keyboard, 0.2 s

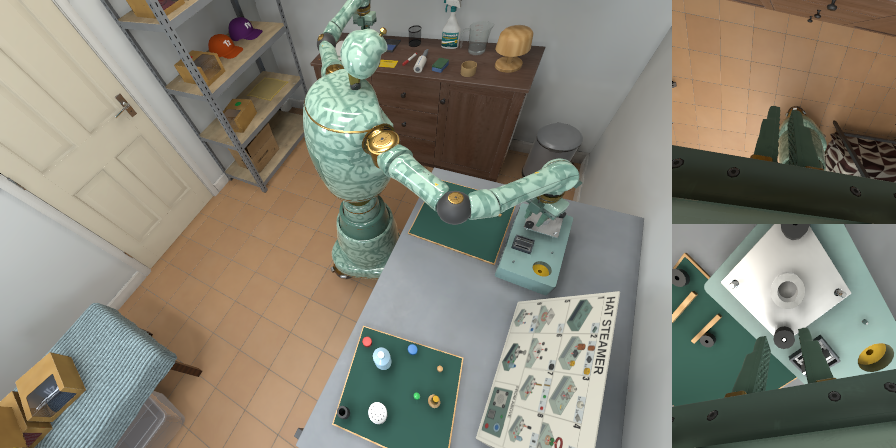R 469 940 579, 0 100 0, 53 0 -85, 32. L -2 839 1731, -1 100 0, 85 1 -53, 11. Base. Camera 1072, -16 81 56, 98 19 0

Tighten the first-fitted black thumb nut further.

R> a5 f15 s2 q9
